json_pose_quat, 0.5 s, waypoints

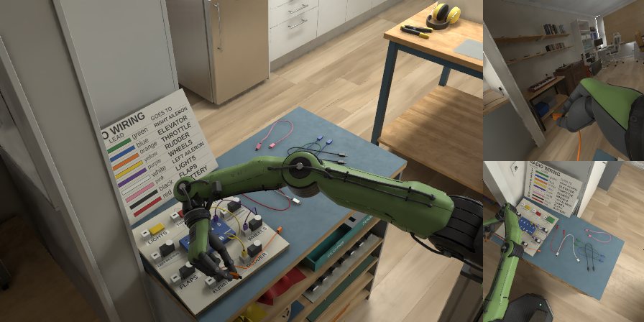R 334 -561 1074, -4 82 -57, 97 17 18, 0, tips 16 39 124, 16 57 126, 6 45 63, -10 43 56. Base. Camera 789 -153 1941, -59 -46 -66, -59 81 -4
{"arm": {"position": [0.334, -0.561, 1.074], "rotation": [0.296, -0.538, -0.705, -0.354], "gripper": 0.000, "thumb": [0.016, 0.039, 0.124], "index": [0.016, 0.057, 0.126], "middle": [0.006, 0.045, 0.063], "ring": [-0.010, 0.043, 0.056]}, "base": [0.000, 0.000, 0.000]}

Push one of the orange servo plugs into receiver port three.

{"arm": {"position": [0.303, -0.560, 1.024], "rotation": [0.356, -0.568, -0.679, -0.301], "thumb": [0.017, 0.047, 0.121], "index": [0.017, 0.050, 0.123]}}
